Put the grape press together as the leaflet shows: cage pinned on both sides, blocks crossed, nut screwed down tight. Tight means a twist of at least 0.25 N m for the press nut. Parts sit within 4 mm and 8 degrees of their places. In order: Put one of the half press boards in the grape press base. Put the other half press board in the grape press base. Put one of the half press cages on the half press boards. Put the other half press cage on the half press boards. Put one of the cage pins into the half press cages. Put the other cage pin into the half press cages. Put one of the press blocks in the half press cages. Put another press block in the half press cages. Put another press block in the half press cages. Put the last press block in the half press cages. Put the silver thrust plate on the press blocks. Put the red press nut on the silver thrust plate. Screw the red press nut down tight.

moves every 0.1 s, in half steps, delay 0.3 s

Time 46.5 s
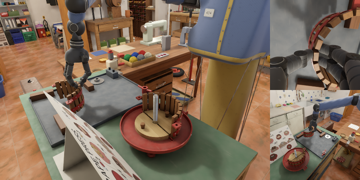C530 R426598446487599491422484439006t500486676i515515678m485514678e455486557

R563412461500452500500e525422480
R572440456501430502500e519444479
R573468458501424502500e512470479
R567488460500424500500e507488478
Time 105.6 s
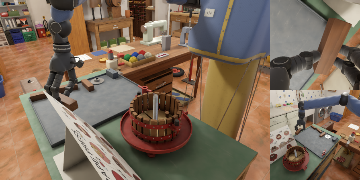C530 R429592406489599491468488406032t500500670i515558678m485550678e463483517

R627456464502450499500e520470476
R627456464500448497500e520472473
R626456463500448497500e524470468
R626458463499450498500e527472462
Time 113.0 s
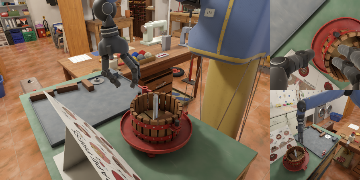C530 R479581407511599497599489490043t500488677i515558678m485550679e473458514

R396518578505438504500e478528528
R399518579505438507500e483520524
R401516578505438507500e484518526
R401514578505438507500e484518529
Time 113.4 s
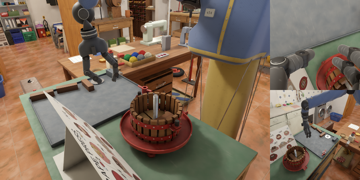C530 R458584424510599504594489532043t500488677i515558678m485550679e471457521

R399516579502438506500e479524537
R399516579502440506500e478526542
R398514582502442506500e476534549
R397514580502444506500e477534551
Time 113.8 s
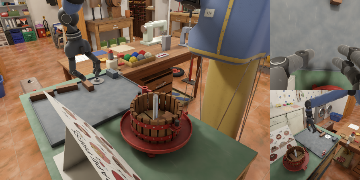C530 R436588441504599510571490570043t500488677i515558678m485550679e467460529

R399516579500446507500e475540552
R401520578500450507500e475546554
R407530576500454507500e473560558
R422552563499458506500e475566547
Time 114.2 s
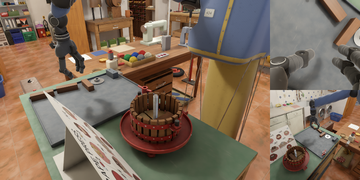C530 R414592458498599511536491593043t500488677i515558678m485550679e463465540

R446574545499466506500e474580533
R470574524501476504500e481572518
R490562507500486503500
R500534497500494503500
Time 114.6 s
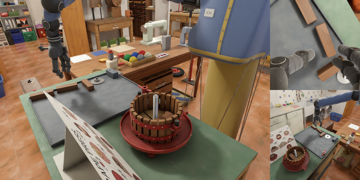C530 R395599473492599508503492600043t500488677i515558678m485550679e458475553

hold
R504496499
hold
Ri500497500m500507500
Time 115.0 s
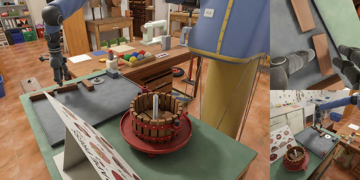C530 R390613477490599507491492599043t500488677i515558678m485550679e455485555

hold
Rm500507500
Rm500507500
Rm500506499
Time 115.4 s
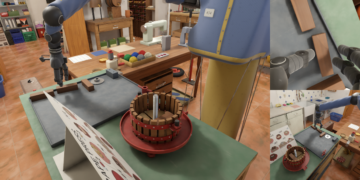C530 R390613477489599507491492599044t500488677i515557678m485551679e455485555

hold
hold
Rm500501500
hold
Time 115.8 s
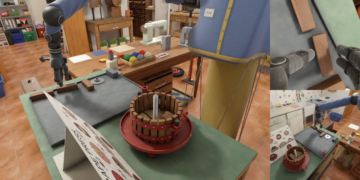C530 R390613477489599507491492599047t500488677i515555678m485560679e455485555

hold
R504508499
R506520501498500501500e493534500
R506532501e491550511
R505534504e491550504
R504530502e495534496
